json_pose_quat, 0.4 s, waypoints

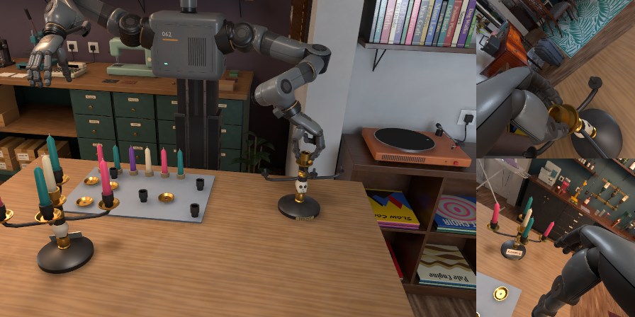R 523 -299 1254, 15 13 -98, 99 -8 14, 96, tips 17 -13 122, 29 106 123, 6 107 125, -18 107 121. L 505 466 1063, 0 0 -100, 0 -100 0, 29, tips 16 -21 124, 25 -67 125, 6 -67 125, -13 -40 66. Camera 1568 350 1557, -89 -8 -44, -11 99 3
{"right": {"position": [0.523, -0.299, 1.254], "rotation": [0.004, 0.727, 0.680, 0.100], "gripper": 0.096, "thumb": [0.017, -0.013, 0.122], "index": [0.029, 0.106, 0.123], "middle": [0.006, 0.107, 0.125], "ring": [-0.018, 0.107, 0.121]}, "left": {"position": [0.505, 0.466, 1.063], "rotation": [0.002, 1.000, -0.002, 0.000], "gripper": 0.029, "thumb": [0.016, -0.021, 0.124], "index": [0.025, -0.067, 0.125], "middle": [0.006, -0.067, 0.125], "ring": [-0.013, -0.040, 0.066]}}

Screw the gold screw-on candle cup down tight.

{"right": {"position": [0.522, -0.299, 1.254]}, "left": {"position": [0.505, 0.466, 1.062], "rotation": [0.006, 0.995, -0.102, 0.001], "gripper": 0.011, "thumb": [0.017, -0.029, 0.123], "index": [0.025, -0.061, 0.124], "middle": [0.006, -0.063, 0.124]}}
